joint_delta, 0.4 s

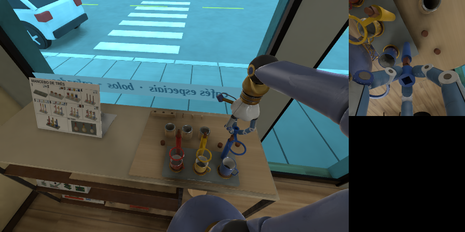R joints -91 -20 -80 109 -21 76 75, 409 -29 253, 0 0 -100, 53 -85 0, 18, tips 0 -17 145, 15 9 145, -15 9 145. Torso joints 572. Base. Camera 20 161 698, 69 9 -72, 12 -99 0

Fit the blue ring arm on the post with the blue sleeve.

R490501476540495454503485t500520489i475487484m525486483 B500500500
